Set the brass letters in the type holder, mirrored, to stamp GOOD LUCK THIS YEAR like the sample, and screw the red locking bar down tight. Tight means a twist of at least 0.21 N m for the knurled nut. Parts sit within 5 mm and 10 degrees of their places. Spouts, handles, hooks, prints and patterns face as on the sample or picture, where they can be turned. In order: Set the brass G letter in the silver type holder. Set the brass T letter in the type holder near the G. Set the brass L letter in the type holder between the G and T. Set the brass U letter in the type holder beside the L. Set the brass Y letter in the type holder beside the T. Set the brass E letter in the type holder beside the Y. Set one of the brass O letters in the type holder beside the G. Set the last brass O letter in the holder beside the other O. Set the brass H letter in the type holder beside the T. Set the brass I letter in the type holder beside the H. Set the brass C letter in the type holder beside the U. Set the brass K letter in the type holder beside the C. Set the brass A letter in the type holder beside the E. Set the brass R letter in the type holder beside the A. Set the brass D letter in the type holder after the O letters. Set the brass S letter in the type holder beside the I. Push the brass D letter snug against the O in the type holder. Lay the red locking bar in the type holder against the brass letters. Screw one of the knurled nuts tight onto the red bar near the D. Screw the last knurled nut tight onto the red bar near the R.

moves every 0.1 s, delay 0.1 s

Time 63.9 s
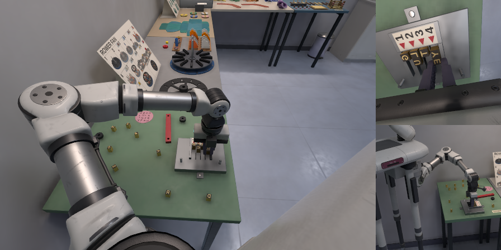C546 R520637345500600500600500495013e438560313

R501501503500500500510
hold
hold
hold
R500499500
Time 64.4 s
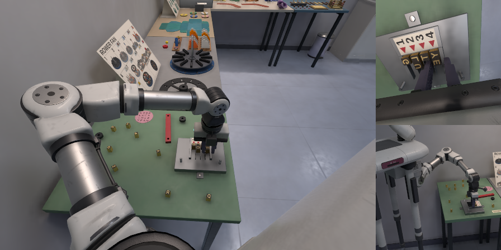C546 R520638345500600500600500495023e438560313

hold
hold
hold
R500496500
R500492500
R499489500
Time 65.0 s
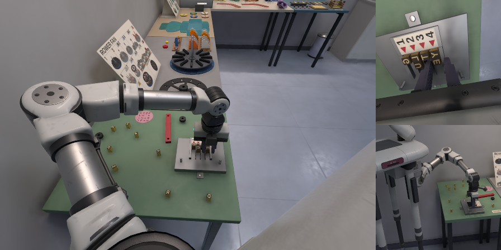C546 R520636345500600500600500495023e438559313

R496488500500501500500
R487491499500505500500
R475496497500510500517
R459499495500516499500
R446500494500521499500
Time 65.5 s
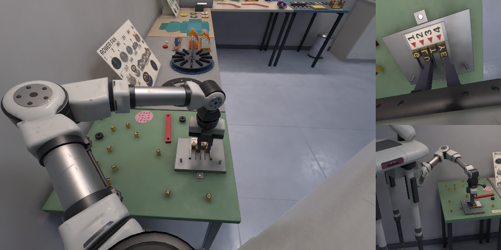C546 R512632344500600500599500484023e429558305

R439500493500524500500
R438500493500525500500
R439500493500525500500
R438500494500524500500
R438500494500524500500e477513452
